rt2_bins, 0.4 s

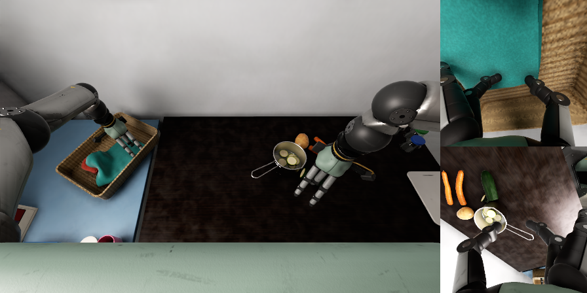R 381 -299 984, 10 1 -99, -83 56 -8, 42, tips 0 -31 145, 23 103 129, 0 29 147, -23 100 131. L 638 431 787, 10 -10 -99, 74 67 0, 40, tips 0 29 145, 23 -103 129, 0 -29 146, -23 -102 130. Base. Head 0 57. Camera 123 -1 1531, 54 0 -84, 0 -100 0

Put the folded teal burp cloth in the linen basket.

0 128 128 128 128 128 128 169 128 128 128 128 128 128 128 128 128 128 128 128 128 128 127 128 128 128 199 128 123 127 128 131 131 128 134 127 128 132 132 128 128 128 128 128
